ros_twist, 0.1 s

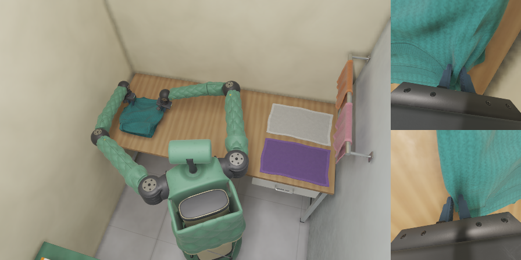R 860 70 880, 14 22 -96, 52 81 26, 14. L 1013 303 884, 0 0 -100, 54 84 0, 20. Base. Camera -567 40 2698, 54 -7 -84, -28 -96 -10

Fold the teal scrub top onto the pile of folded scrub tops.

right_twist: {linear: {x: 0.000, y: 0.000, z: 0.000}, angular: {x: 0.00, y: 0.00, z: 0.00}}
right_gripper: {position: 0.010}
left_twist: {linear: {x: -0.002, y: -0.011, z: 0.002}, angular: {x: 0.00, y: 0.00, z: 0.00}}
left_gripper: {position: 0.013}
cmd_vel: {linear: {x: 0.000, y: 0.000}, angular: {z: 0.00}}
